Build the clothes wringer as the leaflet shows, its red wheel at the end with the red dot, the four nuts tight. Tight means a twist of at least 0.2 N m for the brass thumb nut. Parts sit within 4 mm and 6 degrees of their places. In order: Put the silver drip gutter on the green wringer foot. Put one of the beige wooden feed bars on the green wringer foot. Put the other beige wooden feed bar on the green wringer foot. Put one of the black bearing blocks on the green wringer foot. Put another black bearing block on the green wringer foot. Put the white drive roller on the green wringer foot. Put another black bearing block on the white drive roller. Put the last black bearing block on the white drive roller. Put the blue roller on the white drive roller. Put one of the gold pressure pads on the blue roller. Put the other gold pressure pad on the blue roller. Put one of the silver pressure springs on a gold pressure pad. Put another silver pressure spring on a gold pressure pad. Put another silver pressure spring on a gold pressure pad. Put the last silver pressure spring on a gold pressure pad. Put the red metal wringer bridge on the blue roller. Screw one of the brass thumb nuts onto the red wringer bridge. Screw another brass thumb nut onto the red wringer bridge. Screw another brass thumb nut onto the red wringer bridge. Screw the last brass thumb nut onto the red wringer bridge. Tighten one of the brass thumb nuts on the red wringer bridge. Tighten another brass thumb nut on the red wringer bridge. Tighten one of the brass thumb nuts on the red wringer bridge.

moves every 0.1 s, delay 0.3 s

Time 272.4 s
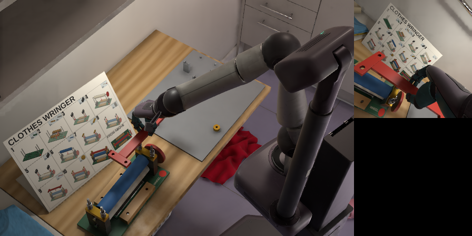C551 R469828499501600500417500555024t515527624i523566625m505566625r490543556l478541551e561719478

R474503453500499500500
R481506464
R487509475
R493509485500499501500
R497508492t502532487m500484493
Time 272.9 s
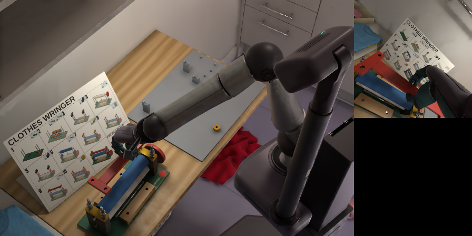C551 R456828476500600500416500554024t515527624i523566625m505566625r490543556l478541551e550723473

R500505497
R501503499
R501502500
hold
hold
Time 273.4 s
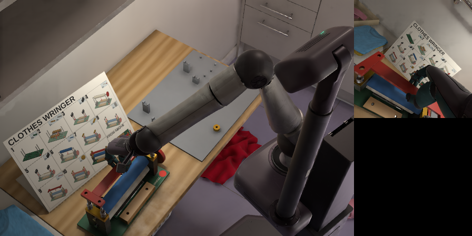C551 R452832469500600500416500554024t515527624i523566625m506566625r490543556l478541551e545725470

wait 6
R502498500
hold
hold
R502498500
hold
hold
hold
hold
hold
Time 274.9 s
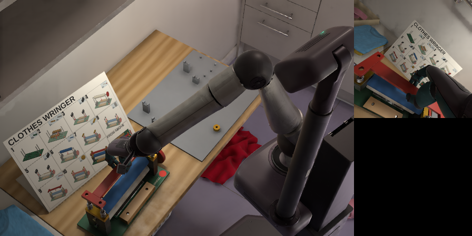C551 R452833469500600500416500554024t515527624i523566625m506566625r490543556l478541551e545726470

R502500500
R502503499
R502505499501500500500
R501505499
R501505500
R501505500
R502505500
R502505500
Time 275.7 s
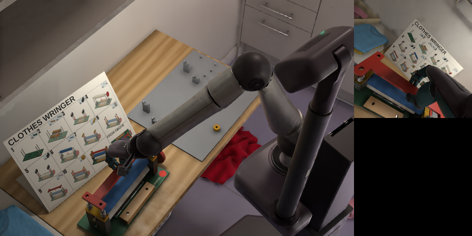C551 R452835469500600501416499554024t515527624i523566625m506566625r490543556l478541551e544726469

R502506500
R501506500
R501505500
R501505500
R502505500
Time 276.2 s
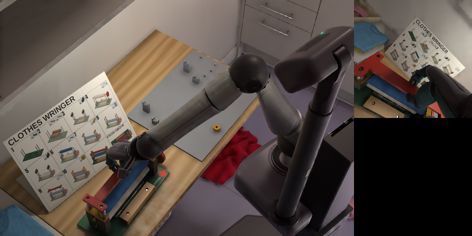C551 R452838469500600501416499553024t515527624i523566625m506566625r490543556l478541551e542727469

R502505500
R502505500
R502507500
R501498500
hold
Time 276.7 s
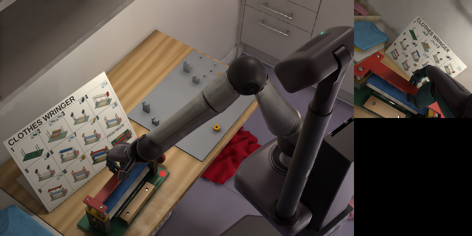C551 R452840469500600501416499554024t515527624i523566625m506566625r490543556l478541551e541728468

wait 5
R502498500
R502497500
hold
R502497501500499501500
R501498501
R501499501
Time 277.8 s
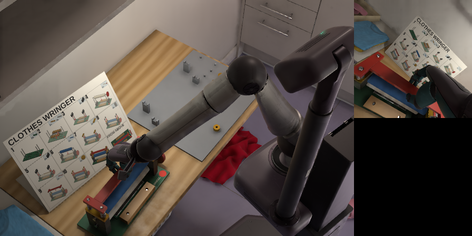C551 R452840469500600501416499554024t515527624i523566625m506566625r490543556l478541551e541728468

R501500501
R501500500
hold
hold
R502500499
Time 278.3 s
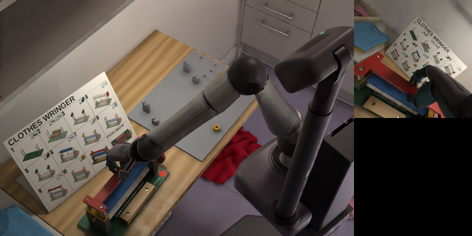C551 R452840469499600501415499553024t515527624i523566625m506566625r490543556l478541551e541728468

hold
hold
R503500500
hold
R503500501
hold
R502500502
Rt504532488i499483494m499483492
R501501501
R501502501
R501504500
R501498500
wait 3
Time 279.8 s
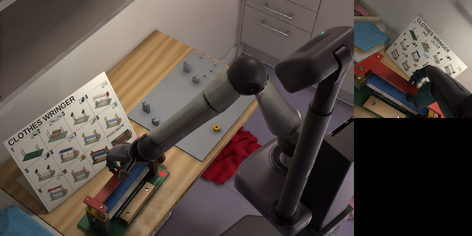C551 R452840469499600501415499553024t516526624i525565625m506565625r490543556l478541551e541728468

hold
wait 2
R502497500
hold
hold
R501498501500501501500
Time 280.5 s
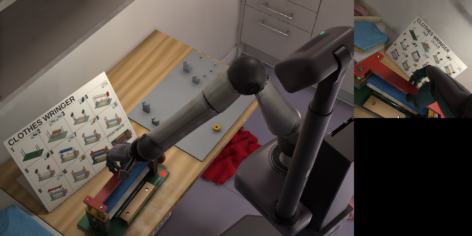C551 R452840469499600501415499553024t516526624i525565625m506565625r490543556l478541551e541728468

R500499502
hold
R500500501
hold
R501500499m500485493
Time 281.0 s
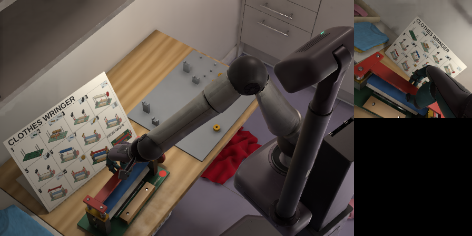C551 R452840469499600501415498553024t516526624i525565625m506565625r490543556l478541551e541728467

hold
R502500498
R503500499
hold
R503499500
R503498501
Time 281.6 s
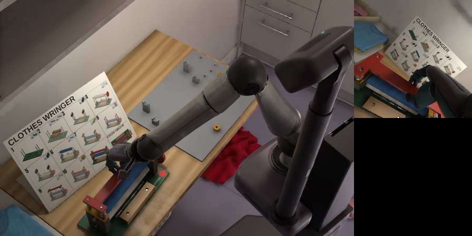C551 R452840469499600501416498554024t516526624i525565625m507565625r490543556l478541551e541728467

hold
R502498502
R501498502
hold
R500499502
R501501501
R501503500
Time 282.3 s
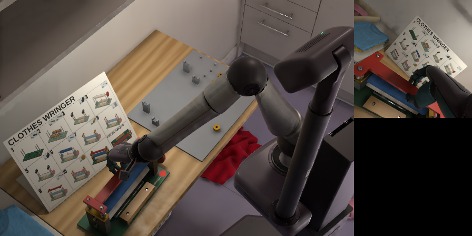C551 R452841469498600501416498553024t516526624i525565625m507565625r490543556l478541551e541728467

R502504500
R502504500
R502504500
R502503500
hold
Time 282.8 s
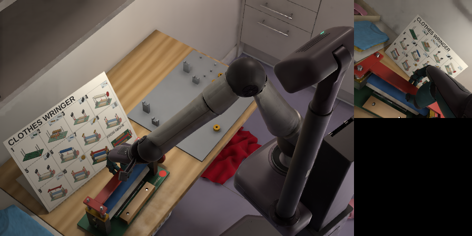C551 R452842469499600501416498554024t516526624i525565625m507565625r490543556l478541551e540728467

hold
hold
R501498500
hold
hold
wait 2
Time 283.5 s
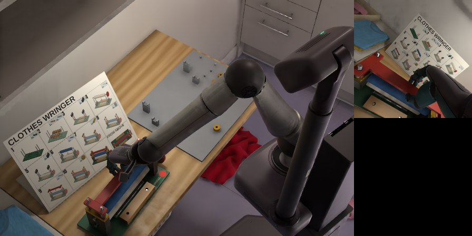C551 R452843469499600501416499554024t516526624i525565625m507565625r490543556l478541551e539729466

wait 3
R502499500t502524493i497488497m499489496
Rt500507499i499497499m500497499
Rt500499500i500501500m500501500
Rt500497500i501503500m500503500
Rt500495500i501505500m500505500r500500501
R501500500i500505500m500505500r500499502l501498503
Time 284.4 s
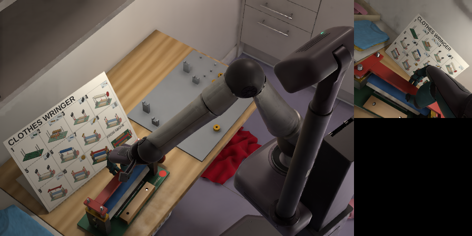C551 R452843469499600501416498554025t516526625i524566626m507566625r490543556l478541551e539729466

Rt499498500i499503500m500503500r500498506l501498506
Rt499501500i499500500m499500500r500499504l500499504
R501496500r500497504l500500502
R502485500r500498503l500500502
R504471503r500499503
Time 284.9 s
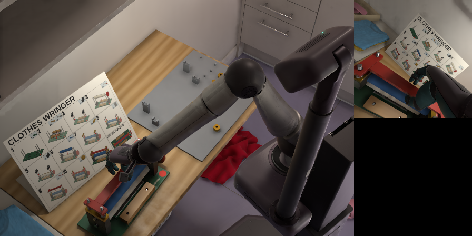C551 R452843469499600501416498554036t515521625i524572626m507572626r490541560l479539555e539729466

R512458510500499500500r500500502
R523453519500498500500r500500502l500500502
R537461531500497500500r500501502
R547474540500497500500
R553491546500496500500
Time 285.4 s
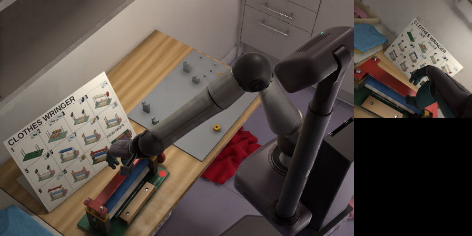C551 R453834471498600501415498553034t515522625i524571626m506571626r490539564l478539558e544726469

R555502548
R556511549500496499500
R556516548
R556519548500496499500
R556520548500496500500
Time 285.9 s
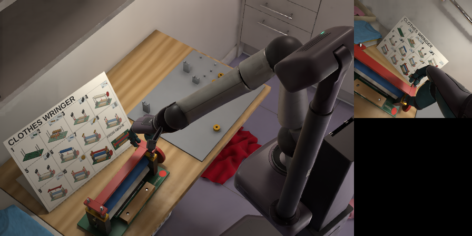C551 R472827487498600501413498549034t515522625i524571626m506571626r490540566l478539559e564718475

R556520548500496500500
R556520548499496500500e511499511
R556520548499496499500e508500516
R556520548e503501519
R556521547500497499500e497502520
